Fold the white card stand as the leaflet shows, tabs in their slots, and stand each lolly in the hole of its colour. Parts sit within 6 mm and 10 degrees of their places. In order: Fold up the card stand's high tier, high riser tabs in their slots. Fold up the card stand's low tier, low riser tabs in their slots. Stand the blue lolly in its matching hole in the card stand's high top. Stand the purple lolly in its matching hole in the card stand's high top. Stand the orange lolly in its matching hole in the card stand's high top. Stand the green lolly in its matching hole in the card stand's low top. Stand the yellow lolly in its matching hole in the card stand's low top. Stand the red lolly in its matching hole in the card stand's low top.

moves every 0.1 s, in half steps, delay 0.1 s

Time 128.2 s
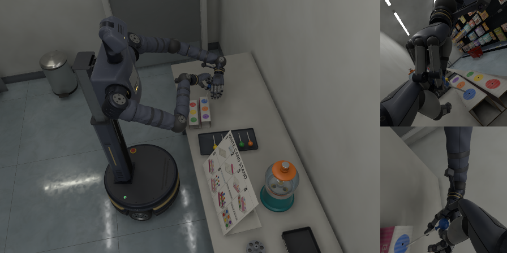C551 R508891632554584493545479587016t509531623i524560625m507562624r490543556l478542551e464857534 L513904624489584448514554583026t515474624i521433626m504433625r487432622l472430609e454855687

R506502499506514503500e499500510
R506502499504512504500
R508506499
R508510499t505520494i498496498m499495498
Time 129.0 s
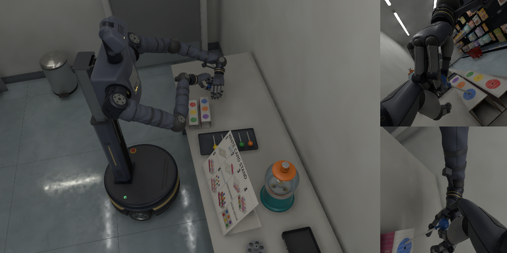C551 R507892632552585492552476582008t511536622i523560624m506559623r490543556l478542551e463858535 L513904624488584448514554583026t515474624i521433626m504433625r487432622l472430609e454855686

R499508488509504491500t504507498i500495499m500498500e494512481
R492506481516504484500
R486502478518502480500t501487505i501507503m500504503r500497510l501497509
R480498478520502478500t501495502i500503501m500500501r500497509l501497508 Lt500501500
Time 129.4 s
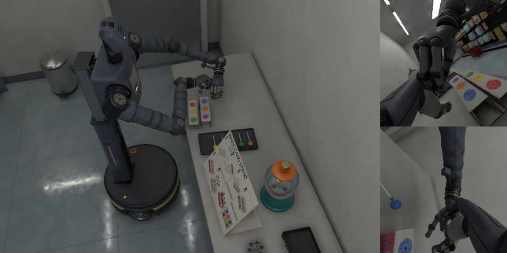C551 R507892630560580498550464579000t515546620i523555623m507557623r490543556l478542551e462861532 L513904623489585449514553584025t515473625i521433626m504433625r487432622l472430609e453855687

R478496480522500478500t500489504i501503502m500502502r500498509l500498507
R485498488514500485500m500501501r500500502l500500502
R494500495r500500502l500500501
Rr500500501
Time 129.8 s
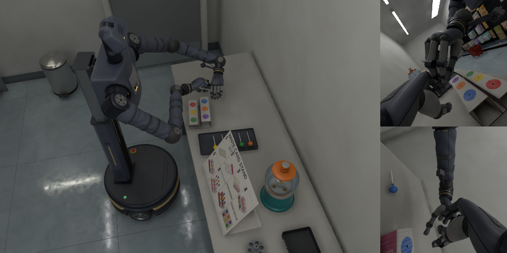C551 R504891627570571507544449574009t515536624i524560626m507559625r490540565l478539559e456868525 L513903623490585449514552584026t515474625i521433626m504433625r487432622l472430609e453855688

hold
hold
R483488488t500493500i500506500m500506500
R469478473t500485500i500515500m500515500
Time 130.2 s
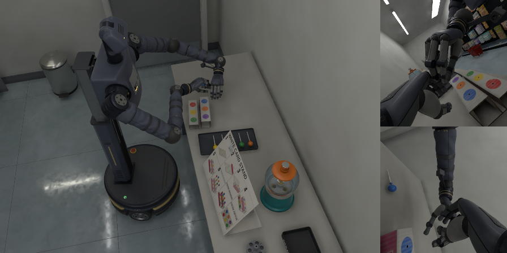C551 R504892627570571507544449574010t515535624i524559626m506559625r490540566l478539559e456868524 L513904623490585449514552584026t515474625i521433626m504433625r487432622l472430609e453855688

R462476458502500500500
R463476446504498502500
R477482429509496511500e492488421
R492490419514494518500e488478402
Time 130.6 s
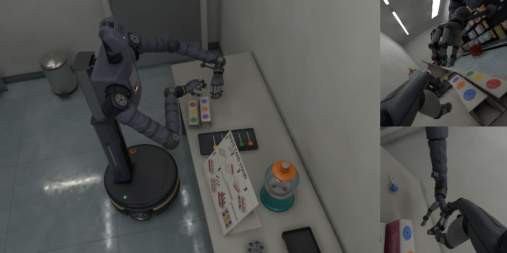C551 R495886617568572510544448573039t515520624i524574626m507574625r490540566l479539559e454869515 L513904623490585449514552584026t515474625i521433626m504433625r487432622l472430609e453855688

R508496424518494520500e482476404
R517504437522494522500e481476416
R525508450524492525500e481476428
R531512455522492522500e480476438
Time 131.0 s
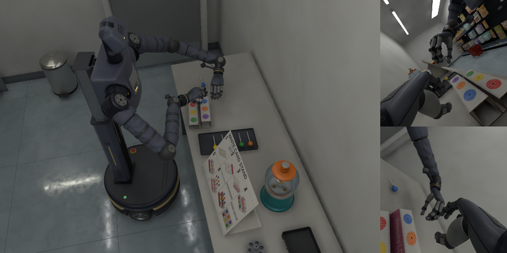C551 R497886602555580524550446568040t515520624i524574626m507574625r490540566l479539559e451864495 L513904623490585449514552584026t515474625i521433626m504433625r487432622l472430609e453855688

R535514451522492520500
R534512447522492518500
R524502448517494514500
R513492457509496509500
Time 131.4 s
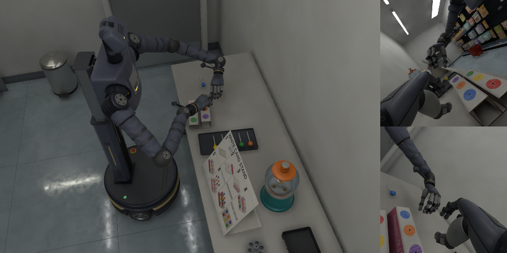C551 R503889592541582540554443562040t515520624i524574626m507574625r490540566l479539559e446858482 L513904623490585449514552584026t515474625i521433626m504433625r487432622l472430609e453854688

R503492476
R499498494
hold
hold
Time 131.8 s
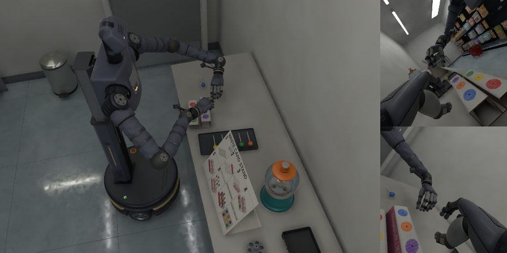C551 R504888588538582543555443561040t515520624i524574626m507574625r490540566l479539559e445855477 L513904623490585449514552584026t515474625i521433626m504433625r487432622l472430609e453855688

hold
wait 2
R500502502
hold
hold
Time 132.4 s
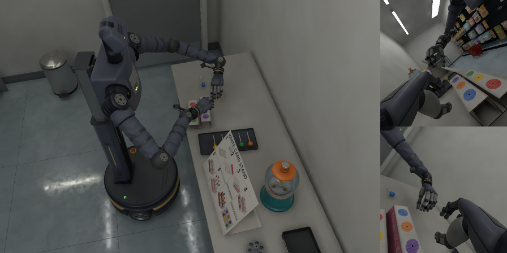C551 R504888588538582543555443561040t515520624i524574626m507574625r490540566l479539559e445855477 L513904623490585449514552584026t515474625i521433626m504433625r487432622l472430609e453855688

hold
Lt500501500i500498500
Lt499509501i501489502m500494501r501505497l500501499
Lt499523501i502475502m501481502r501519485l503513495
Lt500531500i502470500m502472502r503529463l506527480
Lt501529497i502473496m502469499r502522454l506529462
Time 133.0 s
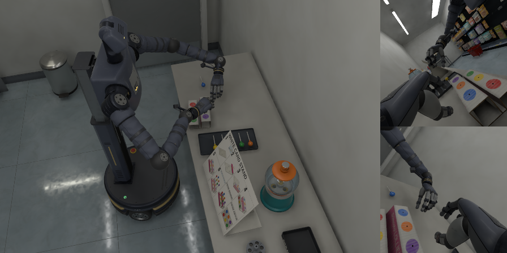C551 R504888588538582543555443561040t515520624i524574626m507574625r490540566l479539559e445855477 L513904623490585449514552584044t514482626i522421628m504426627r488439617l473434608e453855688

Lt501519497m502478498r502508462l502518459
Lr500500483l501504474
Lr500498494l500498489
Lr500499497l501499495
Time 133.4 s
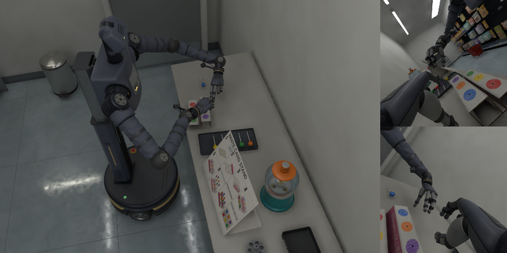C551 R504888588538582542555443561040t515520624i524574626m507574625r490540566l479539559e445855477 L513904623490585449514552584096t515512623i523399626m506395626r490460569l478462565e453855688

L497498506502496500500t500492502i500506500m500508500
L494496517508486499500t500484502i500509500m500512500r500500498
L489496529512478497500t500485501l500500499
L486496535514472497500t500489500i500508499m500511500
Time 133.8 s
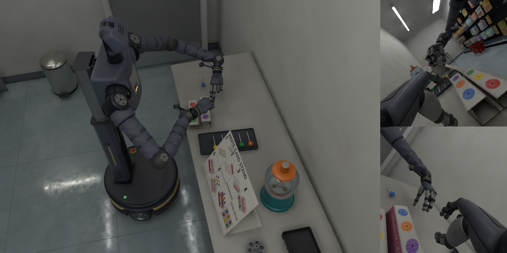C551 R504888588538582543555443561040t515520624i524574626m507574625r490540566l479539559e445855477 L513903625493587451510550586088t515505625i523404626m507401626r490459567l479461560e450854691

L486494535516468498500t499492499i500510499m500511499
L486494533518468498500t499489500i500511500m500512500
L487494531516468498500t500488500i500512500m500512500
L489494531517468496500t500499500i500501500m500504500
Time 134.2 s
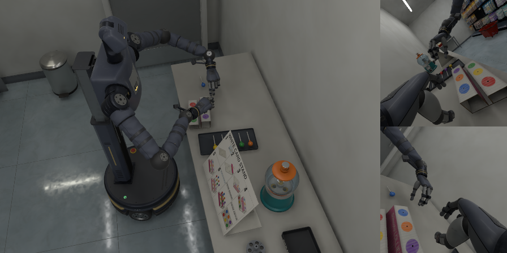C551 R504888588538582543555443561040t515520624i524574626m507574625r490540566l479539559e445855477 L510902634506593464488537592057t515489625i523418625m507416625r490460566l479461560e439848703

L489494531517468496500t501494499i500504499m500503499r500500499l500500499
L489494531516468498500t500499500i500503500m500504500r500501500l501500500
L487498529516470498500t500496500r500501500
L489496529518470498500t500497500i500503500m500504500r500500501
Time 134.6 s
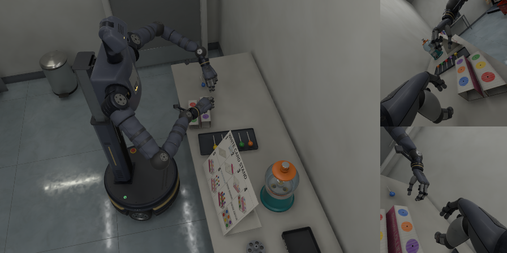C551 R504888588538582543555443561040t515520624i524574626m507574625r490540566l479539559e445855477 L508901641515596479466526590046t515484624i523423625m506422625r490460566l479461559e430840712

L489496529518468498500t500489499i500505500m500504499r500499499l500500499
L489498531517468496500t500498500i500501500m500501500r500499500l499500500
L489500531517468496500t500493499i500504500m500505499r500500499l500500499
L489502531516468498500t500504500i500499500m500499500r500500501l500500501
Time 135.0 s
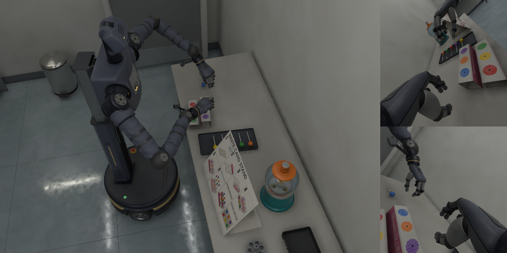C551 R504888588538582543555443561040t515520624i524574626m507574625r490540566l479539559e445855477 L506901649521598496446515583036t515478624i523427625m506426625r490460566l478461559e425832716

L488504533516468498500m500499500
L488506535516466498500
L488508537516466498500
L488512541517468496500e490498503
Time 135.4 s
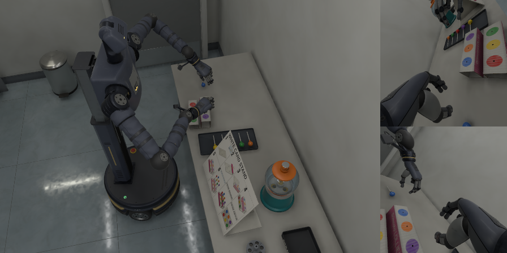C551 R504888588538582543555443561040t515520624i524574626m507574625r490540566l479539559e445855477 L503902657521597513427507568040t515480624i523426625m506426625r490460566l479461560e421830718

L487518545517468496500e494498501
L487524547516468498500
L485530543514474497500
L486532535510484499500
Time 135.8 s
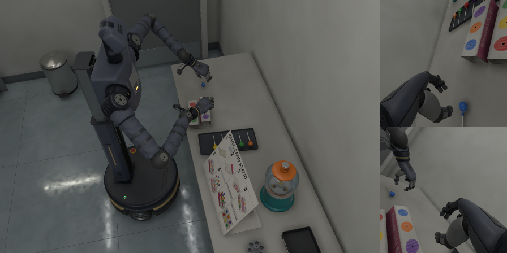C551 R504888588538582543555443561040t515520624i524574626m507574625r490540566l479539559e445855477 L500907667519594529413502550040t515481624i523426625m506426625r490460566l479461560e419830719

L489524525504492500500
L495512512
hold
hold
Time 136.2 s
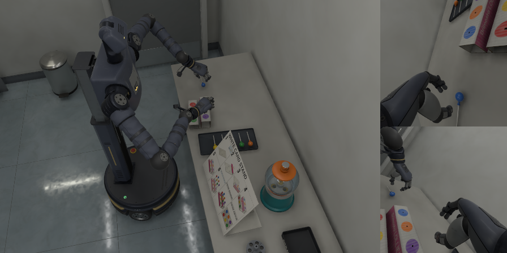C551 R504888588538582542555443561040t515520624i524574626m507574625r490540566l479539559e445855477 L498911672517593533411501545040t515481624i523426625m506426625r490460566l479461560e417831719

hold
L500520498t500498500i500501500
L500542498t501489498i500505499m500505499r500500498l500499498
L500550498t500497500i500501500m500501500r500500499l500500499
L500546498t501489498i500506499m500506499r500500498l500500498
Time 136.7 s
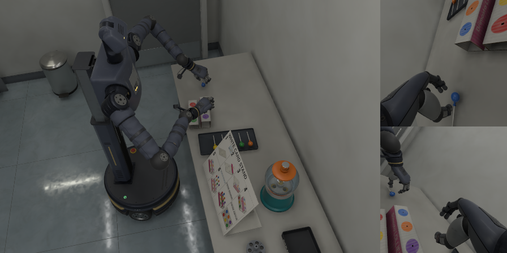C551 R504888588538582542555443561040t515520624i524574626m507574625r490540566l479539559e445855477 L498917671517593533411500545032t516475623i523429625m506428624r490460566l478461559e418834718

L500538498t499503502i500500501m500500501r500500501l501500501
L500530500t500495500i500503500m500503500r500500499l501500500
L500516500t499506501i500498501m500498501r500500501l500500501
hold
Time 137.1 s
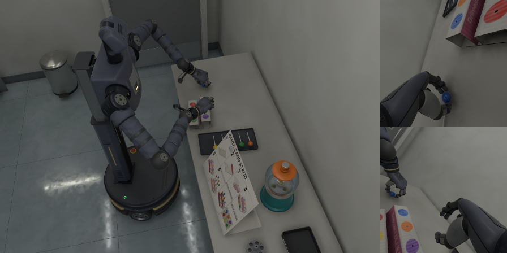C551 R504888588538582542555443561040t515520624i524574626m507574625r490540566l479539559e445855477 L498924671517593533411500545028t515473624i523431625m506430625r490460565l479461559e419839716

L500500500l500500501
hold
Lt500496500i500505500m500504500
Lt500488500i500512500m500512500
Lt501496499i500503499m500502499l500500499
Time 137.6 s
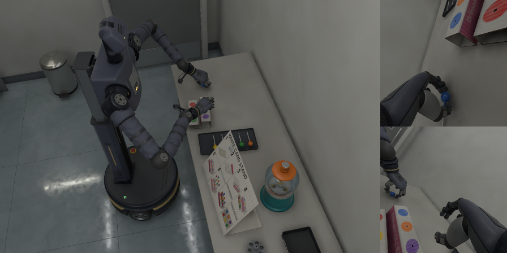C551 R504888588538582542555443561040t515520624i524574626m507574625r490540566l479539559e445855477 L498925671517593533411501545034t515477624i523429626m506429625r490460566l479461560e419839716

Lt500499501i500504500m500502500l501500500
Lt501495499i500505499m500503499
Lt501487497i499509498m499508498r500500497l500500498
Lt501485496l500500497
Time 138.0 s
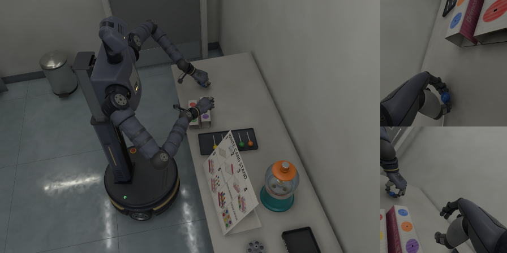C551 R504888588538582542555443561040t515520624i524574626m507574625r490540566l479539559e445855477 L498925671517593533411501545024t515473624i524435626m507433625r490460566l479461559e419839716

hold
Lt501485496i499508498m500507498r500500497l501499497
Li499509498
L500494500t501485496r500500497l501499498
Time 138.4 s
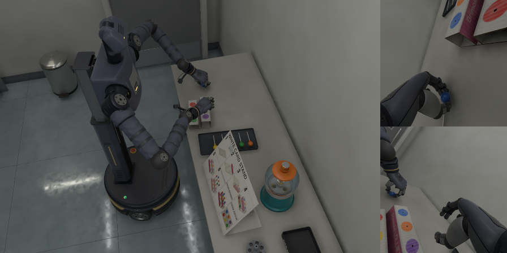C551 R504888588538582542555443561040t515520624i524574626m507574625r490540566l479539559e445855477 L498925671517593533411501545020t515472624i524437626m506436625r490460563l479461556e419839716

L500472500t501484495r500500497l500500498
L500450500i498509497m500507497l500500498
L498444498t501483495r500499497l500500498
L500452500l500499498
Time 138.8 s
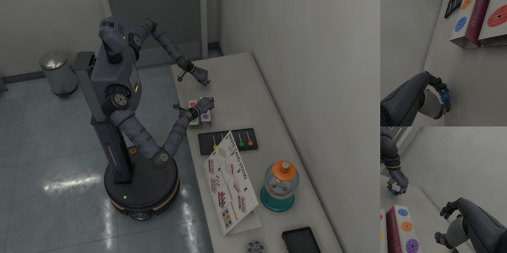C551 R504888588538582542555443561040t515520624i524574626m507574625r490540566l479539559e445855477 L498919671517593533411501545020t515472624i524437626m506436625r491460559l479460553e418836717

L500474500
Lt502482495i499510497m500508497r499499499
Ll500499499
Lt502481494r499499499
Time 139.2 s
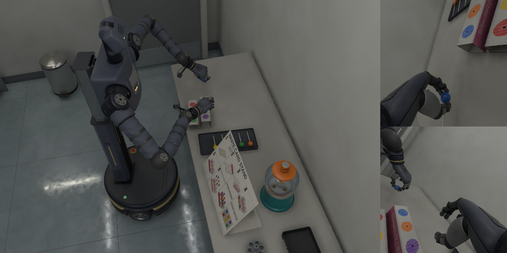C551 R504888588538582543555443561040t515520624i524574626m507574625r490540566l479539559e445855477 L498913671517593533411501545020t515472624i524437626m506436625r491459557l479459552e418832718

L500496502i498510497r500499499
L499476512498500498500t502480494
L495452526494502495500i497511497m500509497r500499499
L492430535486504495500i498511496
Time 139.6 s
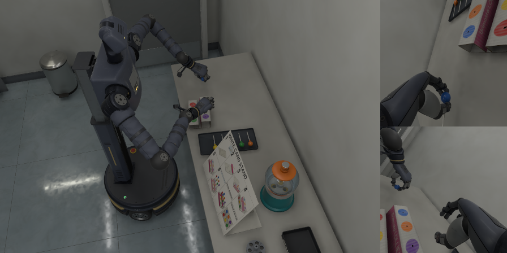C551 R504888588538582542555443561040t515520624i524574626m507574625r490540566l479539559e445855477 L498911672518593533411501545020t515471624i524437626m506436625r490458556l478458551e417830719

L488416535479506492500
L483422524473508489500
L483438512469510487500
L482452502469512487500
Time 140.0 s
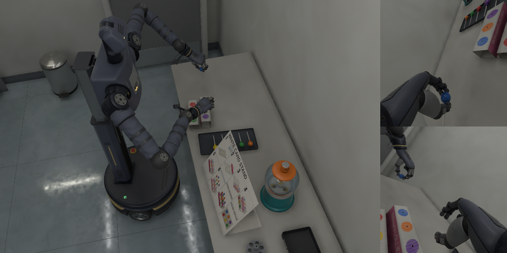C551 R504888588538582543555443561040t515520624i524574626m507574625r490540566l479539559e445855477 L496894678525595518413514548020t515472624i525437625m507436625r490457556l478458551e406812723

L480462496469512489500
L477470490467512490500
L475476485467512492500
L474482477466514494500e468516499
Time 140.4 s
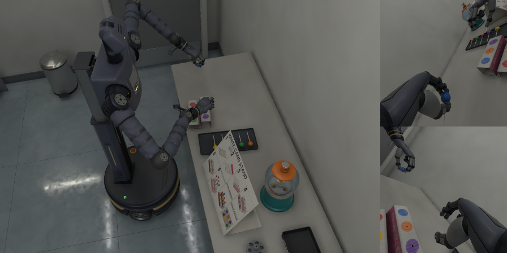C551 R504888588538582543555443561040t515520624i524574626m507574625r490540566l479539559e445855477 L492885677534594493420533549020t515472624i525437625m507436625r490457556l478458551e397805722

L475486469468514497500e486510499
L478490463468514501500t503479493m499509496e498510500
L479494454467514505500
L480498444469512511500
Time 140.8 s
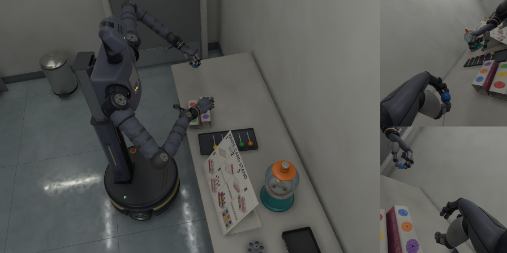C551 R504888588538582542555443561040t515520624i524574626m507574625r490540566l479539559e445855477 L486882669534588467426547547020t515472624i525437625m507436625r490457556l478458551e392808722

L483502434470508517500
L494506423473506523500
L507508418477502528500
L521508414481498528500
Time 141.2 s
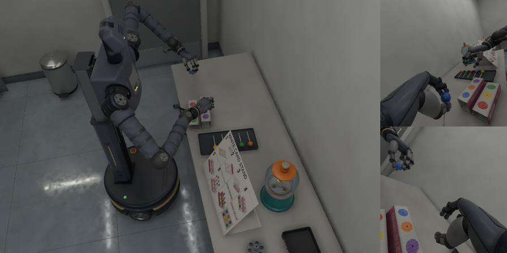C551 R504888588539582542555443561040t515520624i524574626m507574625r490540566l479539559e445855477 L483882654521581445423548542019t515471624i525437626m506437625r490457556l478458551e398811723

L532506409485496529500
L546504410487496527500
L557502416490494523500
L567502421492494519500
